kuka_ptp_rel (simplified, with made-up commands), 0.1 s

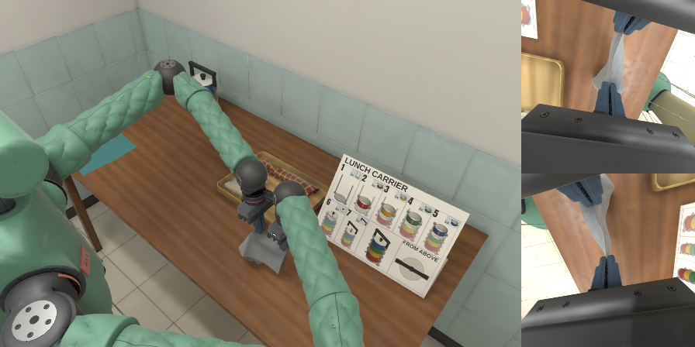R joints 95 43 -98 118 92 -83 -38, 668 -109 959, -2 3 -100, 93 37 0, 2. L joints 97 32 -100 120 89 -74 19, 633 -19 958, 5 -13 -99, -93 -37 0, 2. Torso joints 640. Base. Camera 275 -745 1931, 33 66 -68, 89 -45 -1

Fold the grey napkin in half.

R: GRIP(3.9)
L: GRIP(4.0)
